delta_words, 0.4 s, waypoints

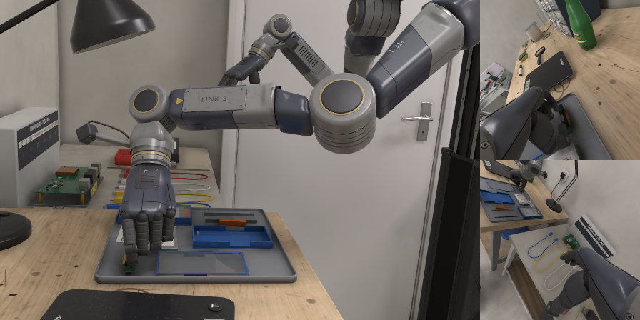R 11 140 1264, 0 100 0, -83 0 -56, 96, tips 15 -12 123, 21 106 124, 4 106 125, -13 107 122, -28 104 102. L -138 307 666, -2 100 0, -13 0 99, 14, tips 17 -26 106, 17 -68 108, 6 -43 74, -10 -40 66, -21 -39 60. Base. Camera 1224, 1 22 98, 100 -6 0

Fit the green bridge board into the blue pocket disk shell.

R right 0t500500500 L down 6 close 1t500498500i500502500m500500501r499500500l501500500 B500500500
